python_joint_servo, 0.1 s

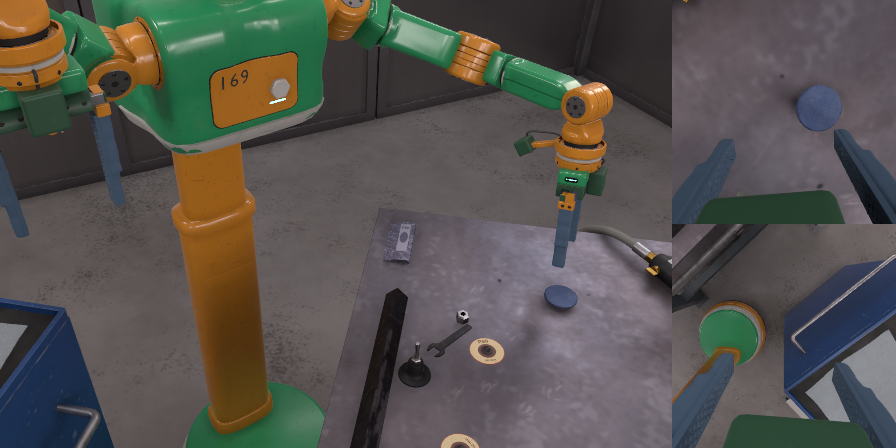R joints -18 133 35 80 129 -105 15, 330 -302 1206, 0 0 -100, 0 -100 0, 80. L joints 48 55 -38 62 68 -83 25, 424 369 920, 16 -8 -98, 47 -87 15, 80. Torso joints 868. Camera 898 -372 1579, -66 44 -61, 55 83 0
right.servo_j([-0.318, 2.313, 0.611, 1.388, 2.247, -1.832, 0.260])
right.gripper.move(0.080)
left.servo_j([0.835, 0.958, -0.656, 1.088, 1.185, -1.454, 0.433])
left.gripper.move(0.080)
torso.move(0.868)

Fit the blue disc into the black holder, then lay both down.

right.servo_j([-0.316, 2.312, 0.611, 1.391, 2.248, -1.833, 0.261])
left.servo_j([0.942, 0.815, -0.762, 0.999, 1.048, -1.442, 0.415])
